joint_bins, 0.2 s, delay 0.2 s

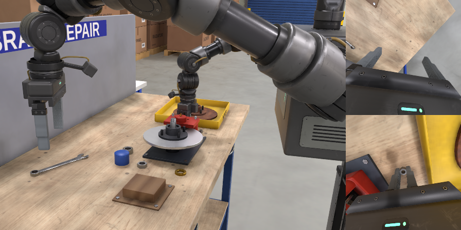R joints 96 62 -122 96 -64 0 -45, 463 -496 14, 0 0 -100, -21 -98 0, 17. L joints 123 23 -131 72 -74 37 149, 620 312 271, 0 0 -100, -27 96 0, 110. Torso joints 734. Base. Camera 234 946 544, 19 -93 -31, -98 -21 3

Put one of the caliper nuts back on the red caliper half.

135 131 130 133 121 130 129 0 128 128 128 129 128 128 128 255 128 128 128 128
